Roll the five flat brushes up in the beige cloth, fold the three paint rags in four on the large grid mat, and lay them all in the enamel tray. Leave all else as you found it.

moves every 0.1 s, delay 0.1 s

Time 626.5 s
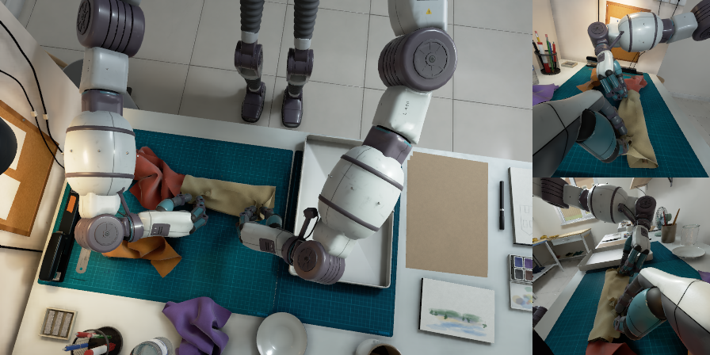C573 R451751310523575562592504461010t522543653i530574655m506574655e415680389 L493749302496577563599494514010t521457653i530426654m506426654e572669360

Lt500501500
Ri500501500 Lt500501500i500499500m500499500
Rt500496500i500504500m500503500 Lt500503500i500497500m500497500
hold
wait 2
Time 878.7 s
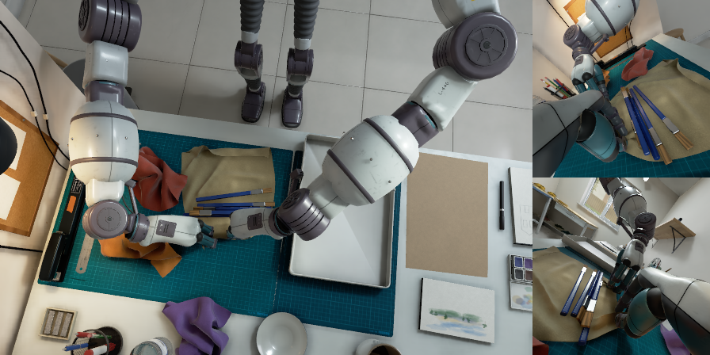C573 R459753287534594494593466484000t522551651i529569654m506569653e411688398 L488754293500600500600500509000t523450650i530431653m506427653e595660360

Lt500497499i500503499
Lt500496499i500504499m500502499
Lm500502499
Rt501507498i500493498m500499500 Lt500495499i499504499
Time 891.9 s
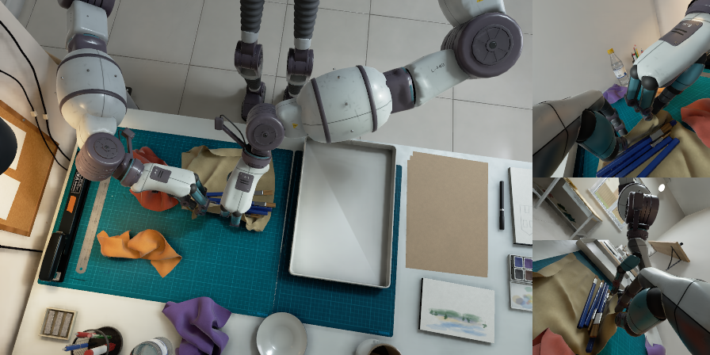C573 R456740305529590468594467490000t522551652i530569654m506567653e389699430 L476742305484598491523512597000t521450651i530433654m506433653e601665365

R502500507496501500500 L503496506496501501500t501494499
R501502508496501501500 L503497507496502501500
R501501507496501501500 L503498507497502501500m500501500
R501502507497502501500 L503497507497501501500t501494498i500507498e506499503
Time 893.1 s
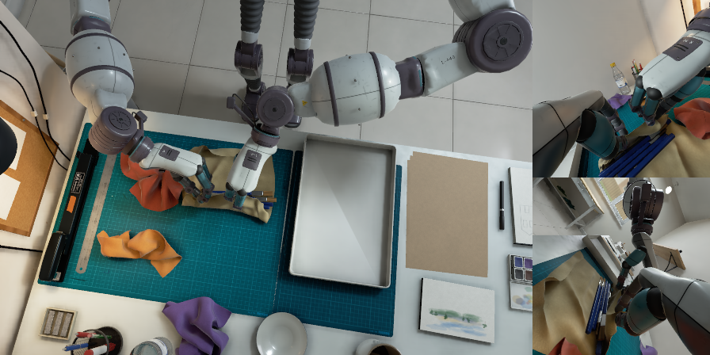C573 R457741313524585453594468490000t522552652i530570655m506567653e386703444 L479738312479595478527527592000t522449652i530432655m506435653e609668370

L501500500
hold
hold
hold
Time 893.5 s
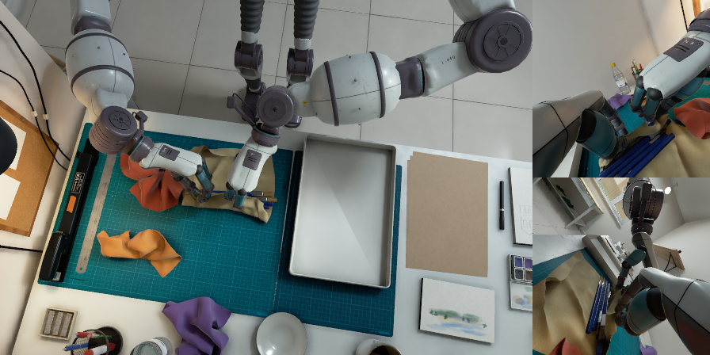C573 R457741313525585453594467490000t522552652i530570655m506567653e386704444 L479738312479595478527527592000t522449652i530432655m506435654e609668370

hold
hold
R500501502498500502500 L502501503498501500500
R501502505496501502500 L503502506495501501500
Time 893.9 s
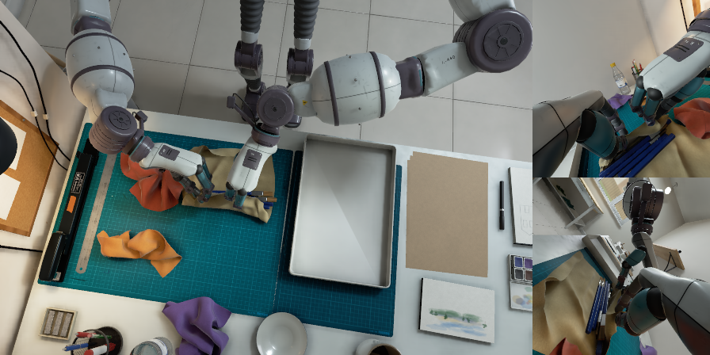C573 R457741313525585453594467490000t522552652i530570655m506567653e386704445 L479738312479595478527527592000t522449652i530432655m506435654e609668370

R501503507495501503500 L503504509494501501500
R500503507494501503500 L503503510495501502500
R500503507494501503500 L503503509495501502500e506506507
R500504507495501502500 L503504509494501502500
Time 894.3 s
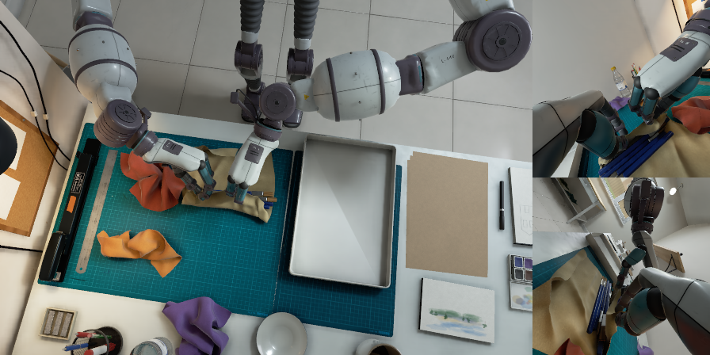C573 R458741315522583448595469491000t522552652i530570655m506567653e385705449 L479739315477593472528533590000t522449652i530432655m506435654e612671373

R500505506495501502500 L503506509494501502500
R500506506495501502500 L503507509495501502500
R500506506495501503500 L503508509495500502500
R500506506494501503500 L503508510494500501500
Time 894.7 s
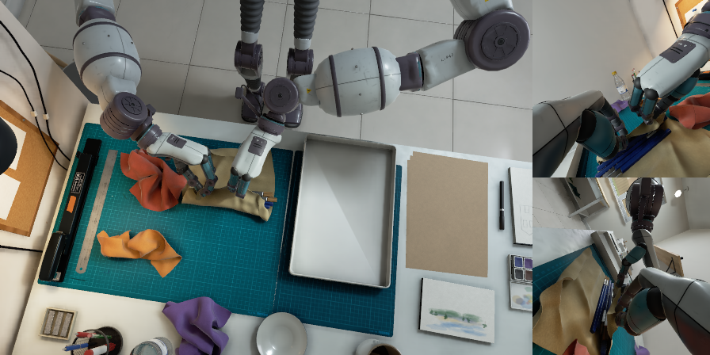C573 R458743318519579441596472492000t522552652i530571655m506567653e385706454 L480741319474590465528542587000t522449652i530432655m506435654e614675377

R500507506494501503500 L504509509494501501500
R500507506495501502500 L504509509494501502500
R500506505495501502500 L503509507495501502500e503508509
R499507504496501502500 L502509506496500501500e501507507
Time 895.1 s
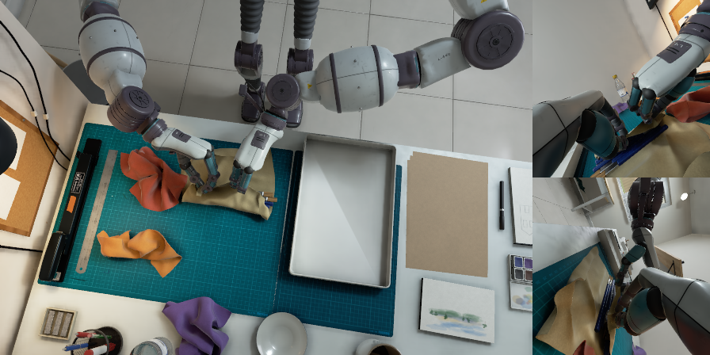C573 R459746321515575435596474493000t522553652i530571655m506567653e385708459 L481744322472586458527549583000t522449652i530432655m506435654e615680382

R499507503496502502500 L502509505496500501500e501507506
R499507503496502502500 L502510506496500501500
R500507504496501503500 L503509505496500502500i500509497
R500504502496501503500 L503508505496500501500
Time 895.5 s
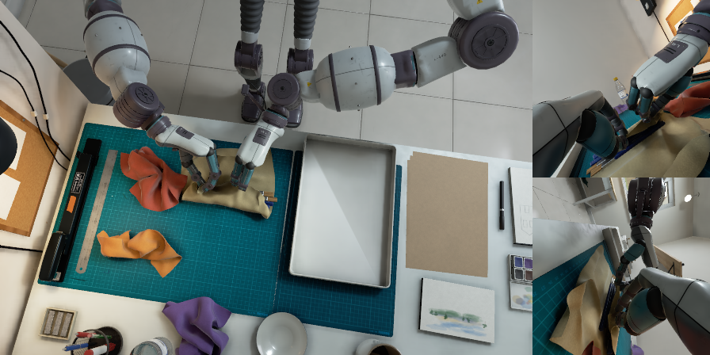C573 R459748322513571431597476493000t522553652i530571655m506567653e386709463 L481748324470583453527554580000t522449652i530432655m506435654e615683384

R499503501
hold
hold
hold
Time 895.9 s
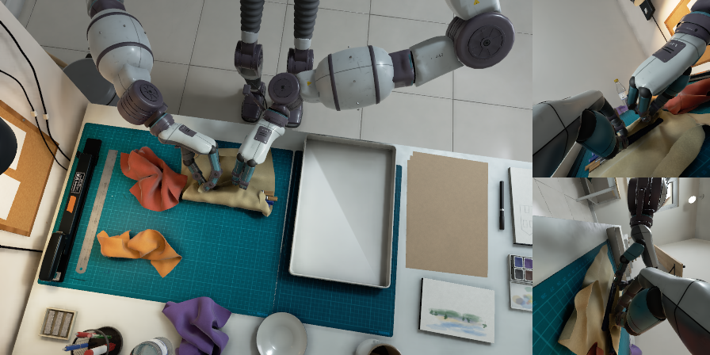C573 R459749323511569428597478493000t522553652i530571655m506567653e386710465 L481750325469581450526558578000t522449652i530432655m506435654e615686386

R498502501i499490497 L502501501
R498502502499500500500t500503499i499492498m500499500 L502501502t500496499i499506498m499500500
R498502502498500500500t500494501i500499499m500504501 Lt499503501i500499499m499495501
R497501502498501501500t500493502i500499499m500503501 L502501502t499504501
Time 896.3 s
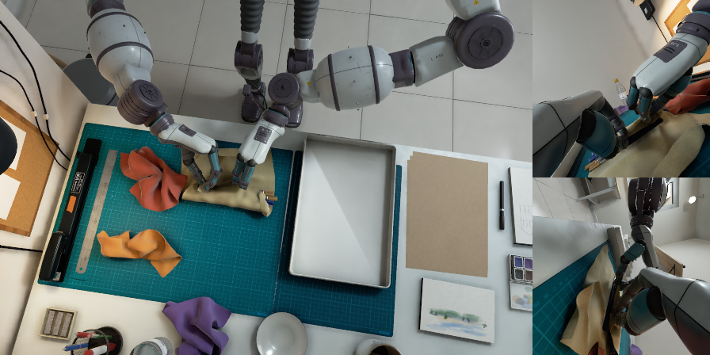C573 R459750324511569428597478493000t522553652i530571655m506567653e386710466 L481750325469581450526557578000t522449652i530432655m506435654e615686386

R498501502498501501500t500489502i500503500m500507501 Lt499508501i500495499m500492500
R499501503t500495501i500502500m500502500 L501501502t499504501i500498500m500497500
R500499505500500500500t500495500i500504500m500504500 L501500504501501500500t500505500i500495500m500496500
R500496507502500500500t500499500i500501500m500501500 L502499506502501500500t500502500i500498500
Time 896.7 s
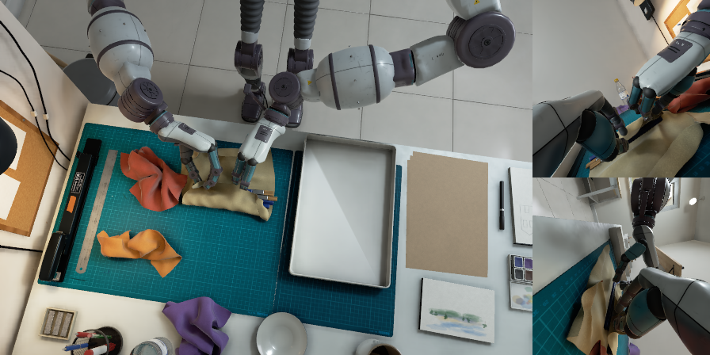C573 R458750324510567426597478493009t521543654i530573655m506573655e386710468 L482750326469581450526557578007t521456653i530428654m506428654e616686387

R500495508503500499500t500496500i500504500m500504500 L503497506502501500500t500505500i500495500m500495500
R500495508504500499500t500499500i500501500m500501500 L503498507503502499500t500502500i500498500m500498500
R500495508t500496500i500504500m500504500 L503498507t500505500i500496500m500496500
R500494508504500500500t500499500i500501500m500501500 L503497506503502499500t500502500i500498500m500499500
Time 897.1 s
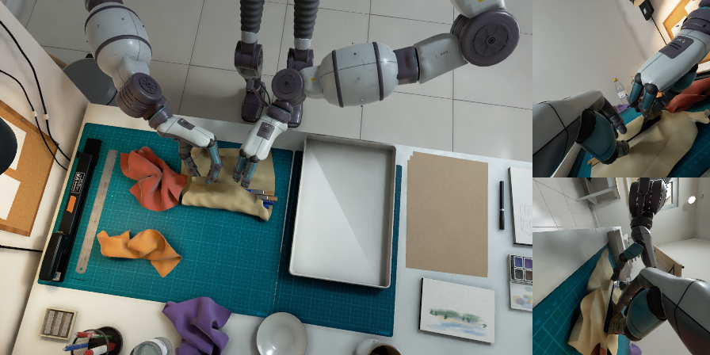C573 R458748328510569429597478492014t521541653i530575654m506576654e384708469 L483750329469583454528555579015t521460653i530424654m505424654e618684387

R499494508507500500500t500496500i500504500m500504500 L504495506505506497500t500505500i500495500m500495500e509483492
R498492507510500499500t500499500i500501500m500501500 L505490506506510495500t500502500i500498500m500498500e513472487
R498491508511501499500t500496500i500504500m500504500 L506489506507511493500t500505500i500495500m500495500
R498492509512501499500t500499500i500501500m500501500 L507490507508512493500t500502500i500498500m500498500
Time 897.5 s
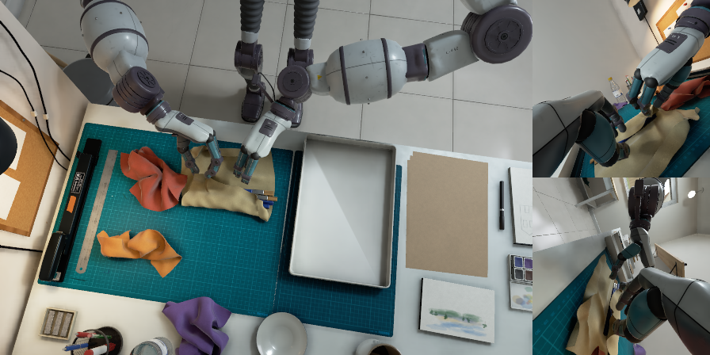C573 R458746331510575435597478490020t521538653i530578655m505579654e381706469 L484747332469586461536549579023t521464653i530420654m505420654e622678385

R498492508512501500500t500496500i500504500m500504500 L506489506509512493500t500505500i500495500m500495500
R498491507512501500500t500499500i500501500m500501500 L506489506509512494500t500502500i500498500m500498500
R497493507512501500500t500496500i500504500m500504500 L504491505507514493500t500505500i500496500m500496500e505462482
R496495506513502500500t500499500i500501500m500501500 L504493504505516492500t500502500i500499500m500499500e502461480
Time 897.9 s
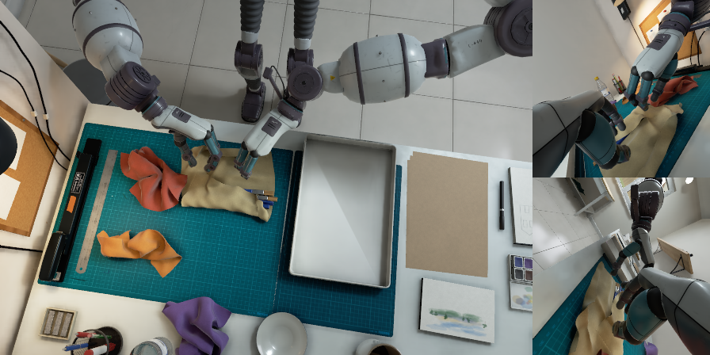C573 R457743335510585448597480485026t521535653i530582655m505582654e378703465 L487744335472593475553536576031t521468653i530416654m505416654e626665379

R497496505513502500500t500496500i500504500m500504500 L504493503504516492500t500504500i500496500m500496500e499459479
R497496505513503500500t500499500i500501500m500501500 L503494504504516492500t500502500i500498500m500498500e496459479
R497494504513503500500t500495500i500504500m500504500 L503493503503516492500t501504500i500496500m500496500e491455478
R497496505513503500500t500499500i500501500m500501500 L503494504504516492500t501502500i500499500m500498500
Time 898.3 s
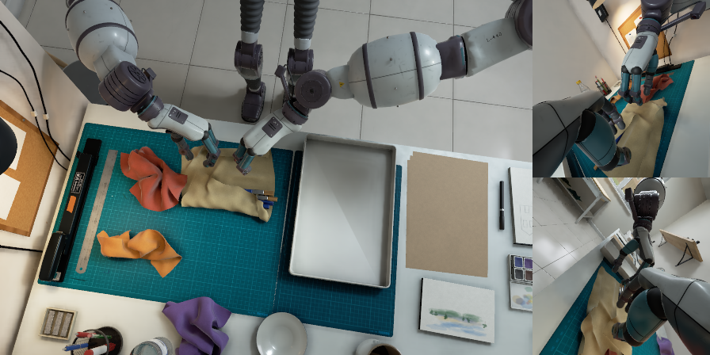C573 R456741338508592462596483479031t521532653i530584655m505584654e377701461 L489742337478596484570527566037t521471653i530413654m505413654e626650371

R496496505513502500500t500496500i500504500m500504500 L503494504504516492500t500504500i500496500m500496500
R496497505513502500500t501499500i500501500m500501500 L502495504504516492500t500502500i500498500m500498500
R496495504513502500500t501496500i500504500m500504500 L502494503504517492500t500504500i500496500m500497500
R497496505513503501500t500494500i500505500m500505500 L502494503504515492500
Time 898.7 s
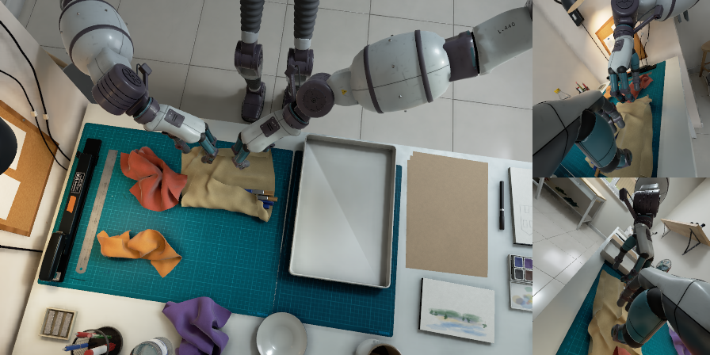C573 R454740341507598481595488472038t521529653i530588655m505588654e376699455 L491739340487599493587515546045t521475653i530409654m505409654e620632363

R498497503508502501500t500494500 L502495501502510494500
hold
hold
L500500500501500500500
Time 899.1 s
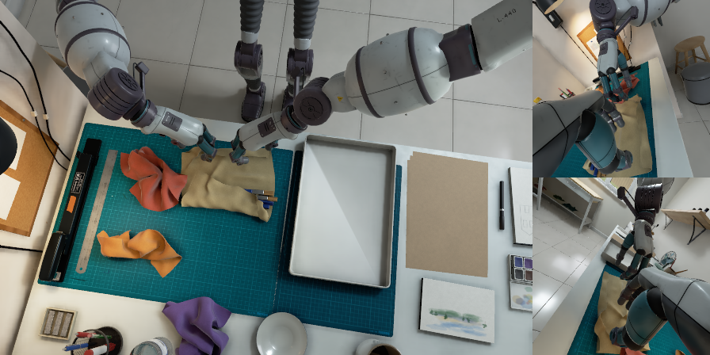C573 R453739343506600493595492469049t521523653i530592655m505593655e376698452 L492738341493600497594507533050t521477653i530407654m505407654e612616356

hold
hold
R499505498498498500500t500501500i500499500m500499500 L499505501497502499500t500498500i500501500m500502500
R499510496495497501500t500503500i500498500m500498500 L499510503493505498500t500497500i499500500m501500500
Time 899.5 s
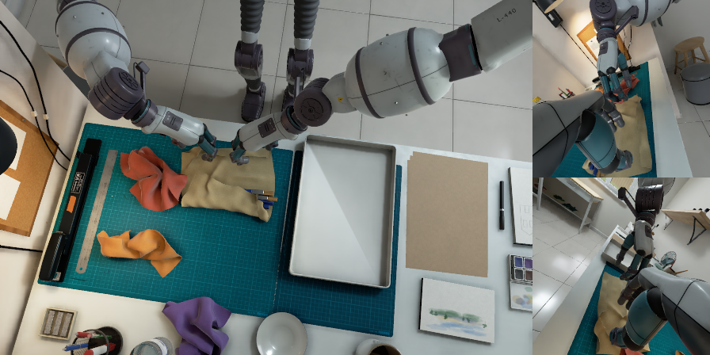C573 R453739343506600492595492469049t521523653i530593655m505593655e376698452 L492738341493600498594507533050t521477653i530407654m505407654e611616356

R499514496494496502500t500504500m500499500 L499514504492507498500t500494500i500502500m501502500
R499512495494496503500t500507499i500497499m500498499 L498513503492507498500t500497500m500503500
R498512495494496503500t500502500i500498500m500497500 L498513503492507498500t500497500i500504500m500505500
R498513495494496503500t500502500m500499500 L498514504492507498500t500497500m500505500e496513499
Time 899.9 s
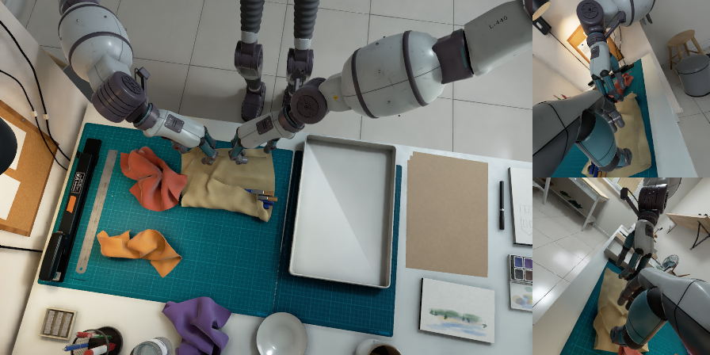C573 R452743341504599485596493474043t521527653i530590654m505591654e376699452 L491743342496599488597507525043t521473653i530408654m506409654e611621356

R498513495494496502500t500499500i500501500 L499514503492507498500i500504500m500504500
R499512496494496502500t500499500 L498513503492506498500i500503500
R499510498t500503500i500497500m500498500 L499511503495504498500i500503500
R500508500498499501500t500501500i500500501m500499500 L500509503t500498500i500500501m500501500
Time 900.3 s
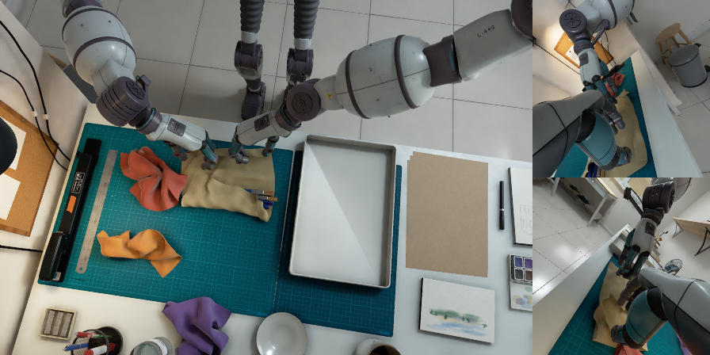C573 R452748339502597477598494481041t521528653i530590654m505590654e377700453 L491748342497597477599507514036t522470653i530413654m506415654e609627356

R500507501i500501500 L501508502t499500500
R500507502t500504500i500498500m500498500 L501509502t500499500
R500507502t500499500i500498500m500499500 L500508501i500502500
R500506502t500502500 L500508502m500499500
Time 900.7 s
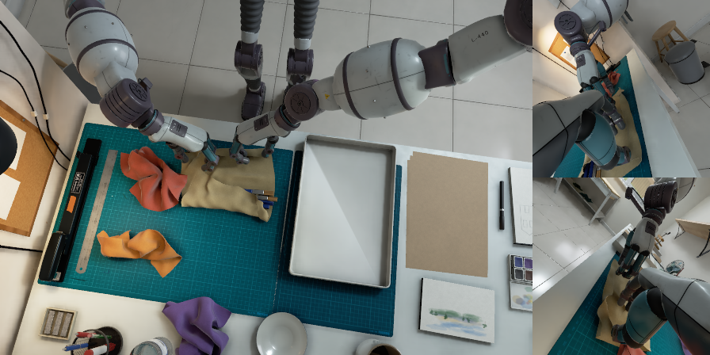C573 R452751339501597476598494482038t522530653i530589654m505589654e378700454 L491752343498597476599506512035t521469653i530413655m506415654e609630356

R501505503t500498500 L501505504
R501503505 L501502506
R501502506 L501500507
R501502506 L501500508
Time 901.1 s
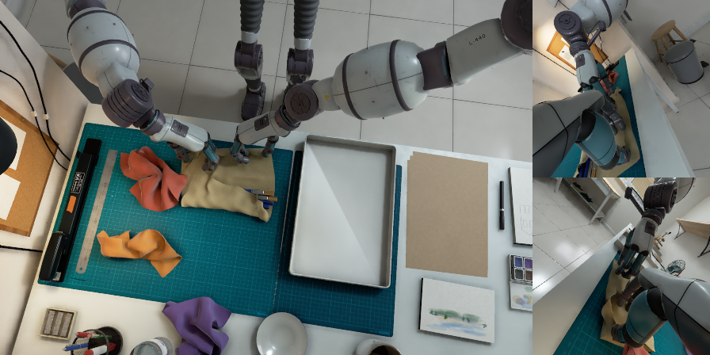C573 R452753340501597476598494482037t521530653i530587655m505588654e378701456 L491754345498597476599506513034t521469653i530415655m506415654e609632357

R501502506 L502500508t500501500
R501502506 L501501509
R501502505 L501501508
R501501505 L501501507
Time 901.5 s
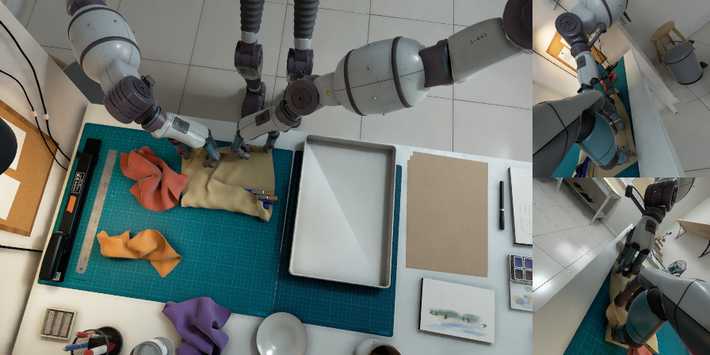C573 R452754342501597476598494482037t521529653i530587655m505588654e377701458 L492754348497597476599506513034t521469653i530415655m506414654e611634358

R501500506 L501501506i500501499
R501501506 L501502506t501500500
R501501505t500499500 L501502507
R500501505 L502501508
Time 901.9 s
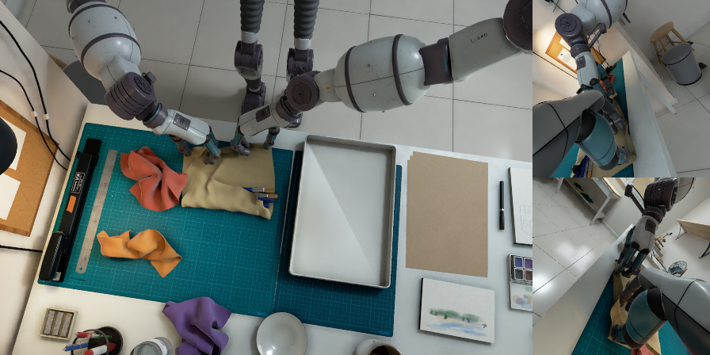C573 R453754345501597476598494482037t521529653i530587655m505588654e377701459 L492754351497597476599506513034t520469653i530415654m506414654e612635359

R500501505 L502501508i500499500
R500500505m500499500 L501501508t501497500i500501500m500501500
R501500505t502499501 L501501508t501493499i500503500m500502500e502503502
R501500504t502498501i500501500m500501500 L501499507t501493499i500504500e502500501
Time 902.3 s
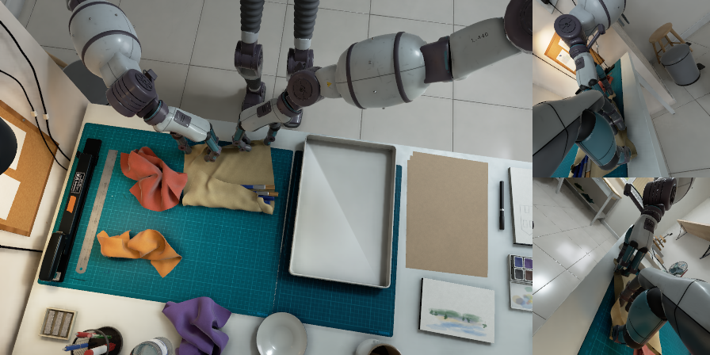C573 R453755347501597476598494482038t520529653i530587655m505588654e376701461 L492755354497597476599506513033t521468653i530415654m506415654e613637360

R500497502502500500500 L500496503502500500500t501498500i500502500e499493498
R500494501504500500500t502498500 L499493498504500500500t500504501i500498500m500499500e495485495
R499491498505500500500i500501500m500501500 L499490494505500500500t500509501i500494500m500496500e493480493
R500492498505500500500t500500499 L499491494504500500500i500495501e492480493
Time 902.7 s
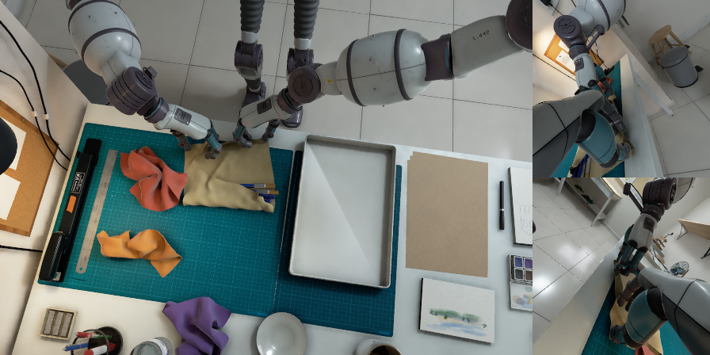C573 R453754348501597477598495482040t522527654i530588655m505588654e375700461 L493754356497597478599506513025t522463652i530418654m506416654e613634359

Rt499500500 L499495497503500500500t500505500e494487495
Le497494498
hold
hold
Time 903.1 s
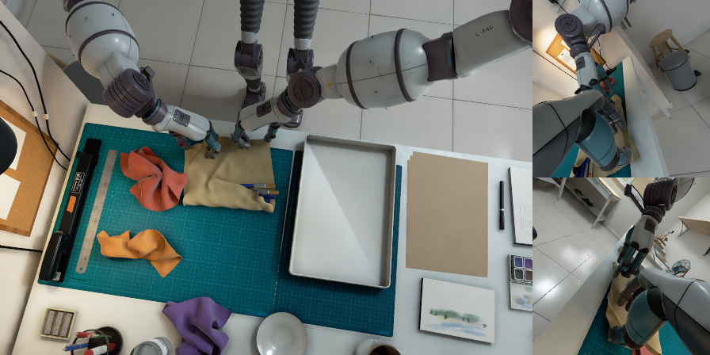C573 R453751348501598482598496481042t522527653i530589655m505589654e376699458 L492751354497598482599505513038t521471653i530412655m506412654e611629357

R500499500
L500500500
hold
R500500500501499500500i500501500m500501500 L500500499501501499500t500502500i500499499m500499500
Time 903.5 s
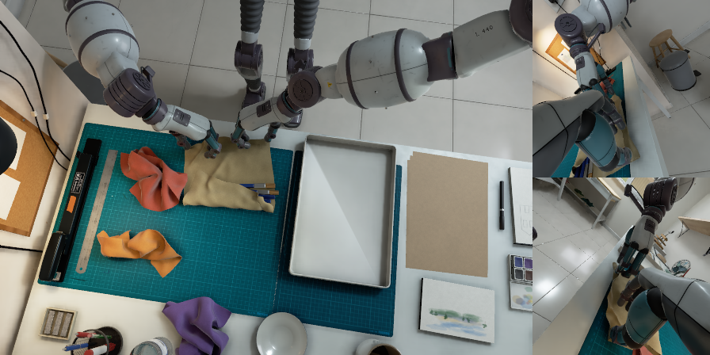C573 R453751348501598482598496481042t522527654i530589655m505589654e375699458 L492751354497598482599505513038t521471653i530412655m506412654e611629357

R500501499504498500500 L499501495504503499500
R501502498507496500500t500499500i500501500m500502500 L497501491506505499500i500498500m500498500
R501503499508495501500i500501500 L497502488508506498500t500502500i500498500m500498500
R501501498508495501500 L497501488509507498500t500502500i500497500m500497500
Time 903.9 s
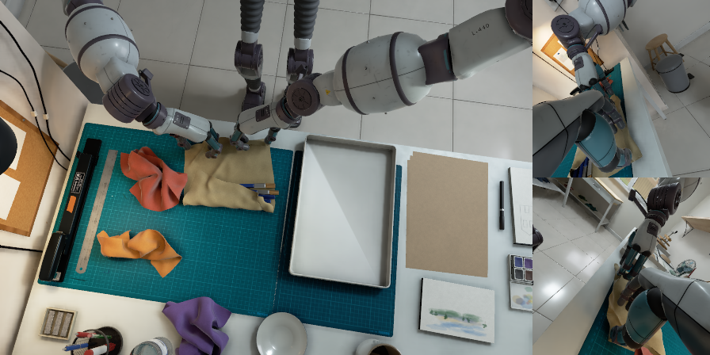C573 R453752348501599489599497485043t522526654i530590655m505590654e376699455 L492751352498599488600503508042t521473653i530411654m506411654e606624355

R501501499509495501500t500498500i500502500m500501500 L497500488509507498500t500503500
R501502499508495501500 L498502490508506498500
R501504500505497501500 L499503493
R501506500 L500505498
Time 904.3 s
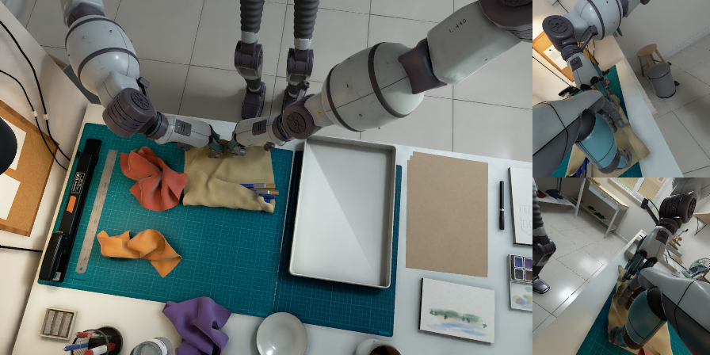C573 R454752348500600499600500492046t521525654i530592655m505592654e378698447 L491752348500600499600500499047t521476653i530409654m506408654e590610349

R501507500 L501507501
R501506500t500502500i500498500m500498500 L500506501t500498500i500501500m500502500
R500504500t500505499i500497499 L499503500t500497500m500501500
R500502500t500509499i500495499 L498501500t501494500i500503500m500502500
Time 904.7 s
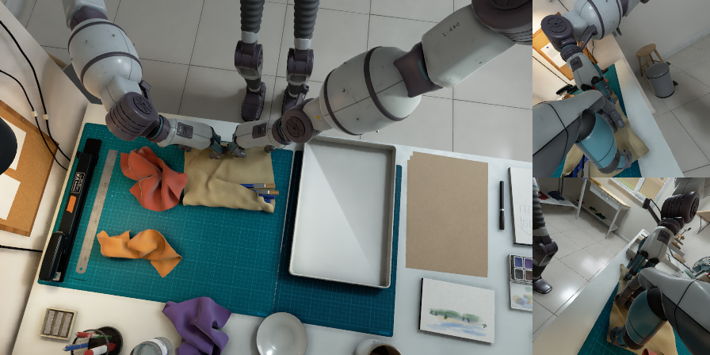C573 R454755348500600500600500492046t521525654i530591655m505591654e379699446 L491754348500600500600500499045t521475653i530409654m506409654e588611348

Rt501512498i499493499m501497499 L498500500t500498500m500503500
R501501500t501511498i499493499 L498501500i500500501m500501500
Rt501509498i500494499m500496499 Lt500496500i500502500m500502500
R501501499t500506499i500495499m500497500 L498500500t500498500m500503500
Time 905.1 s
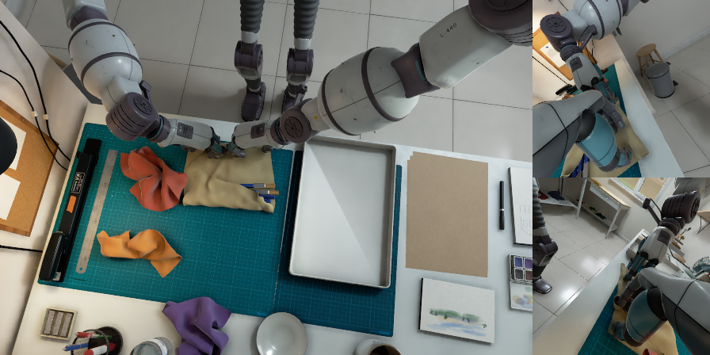C573 R454755348500600500600500492030t522535652i529585654m506588654e380699446 L490754348500600500600500499040t522472653i530411654m506412654e587611348

Rm500497500 Lt500497500i500506500m500505500
R501500500t500503500i500497500m500497500 L498500500i500502500m500501500
Rt500503500i500497500m500497500 Lt500494499i500504499m500501499
R501500500i500497500m500497500 L498500500t500499500i500502500m500503500
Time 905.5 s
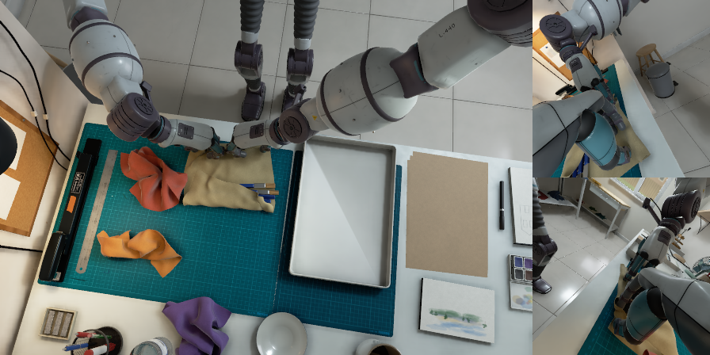C573 R455755348500600500600500492021t522541651i530580653m506584653e380699446 L489754348500600500600500499034t522469653i530415655m506415654e586612348

R501500500t500503500i500497500m500497500 Lt500497500i500504500m500504500
R501500500t500503500i500497500m500497500 L499500500m500504501
R501500500500500499500t500503500i500497500m500497500 L499500499500500501500t500497500i500504500m500504500
R501500500500500498500t500503499i500496499 Lt499497500i500504500m500505500
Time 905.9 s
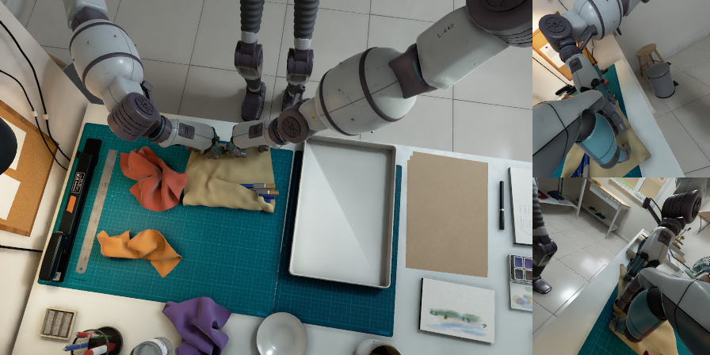C573 R455755348500600500600500492013t522545651i530577653m506580653e380699446 L489754348500600500600500499026t522465653i530419654m506419655e586612348

R500500500500500498500t500503499i500496499m500497499 L499500500500500502500i500504500
R500500500t500503499 Lt500497500i500505500m500505500
R500501500500500499500m500498500 L500500500500500502500t500497500i500505500
R501500500500500498500 L499500500i500506500m500504500
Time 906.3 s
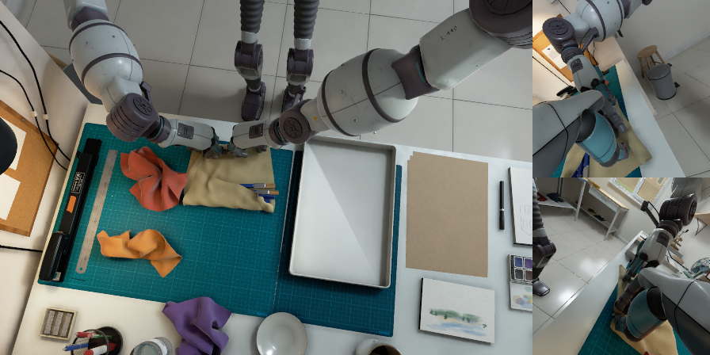C573 R455755348502600500600498492008t523547650i530574653m506577653e380700446 L488754348498600500600502499019t521463653i530422655m506424654e588613348

R501500500500500498500t500502500i500498500 L500500500500500502500t500497501
R500500500500500498500m500499500 L499500500t500497500i500505499m500503500
Ri500497500 L500500500500500502500t500496500
R500501500500500498500t500502500m500498500 L499500500500500502500t500495500i500505500m500504500
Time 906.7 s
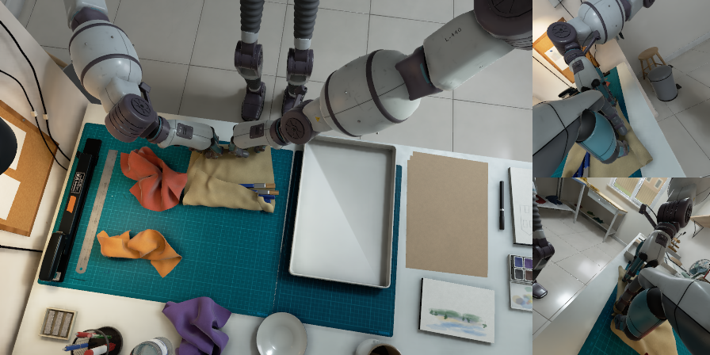C573 R456755348505600500600495492006t523549650i530574653m506576653e380700447 L488754348496600500600504499011t522459653i530427655m506428654e590615349

R500500500499500497500i500496499 L500500500500500503500i500506500m500505500
R499500501499500496500t500503500m500498500 L501500500500500504500t500496500i500507500m500505500
R499499500499500495500 L502500500500500505500t500495500i500508499m500505500
R499499500500500496500t500503499i500496499m500498500 L501500500500500504500t500495500i500509499m500505500
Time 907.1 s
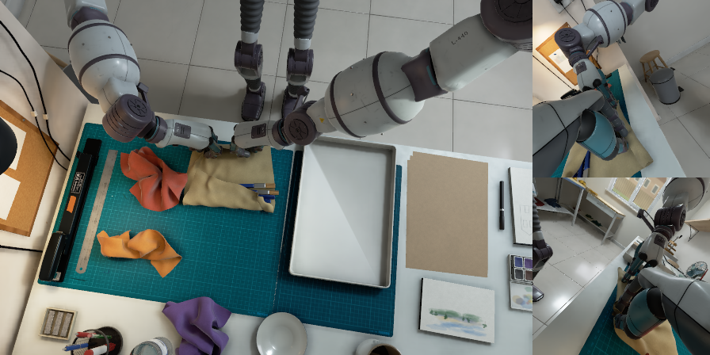C573 R456755348510600499599490492002t523550651i530572653m506574653e380700448 L488754348491600500600509499001t522454653i530431656m506434655e594618350

L501500500500500503500t500495500m500505500
R499500500500500499500t500503499i500495499 Lt500495500
Rm500499500 Lt500494500
Lt500494498i500505498m500501499
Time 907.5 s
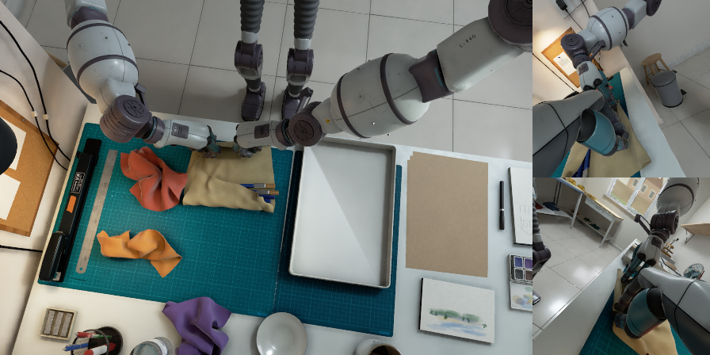C573 R456755348513599499599487492000t523551650i530571653m506572653e380701449 L488754348487599500599513499000t521451654i530437655m506439655e599622352

Lt501489496i500508497m500503498
Rt500503499i500496499m500499500 Lt501484494i499511496m500505498
Lt502484495
hold
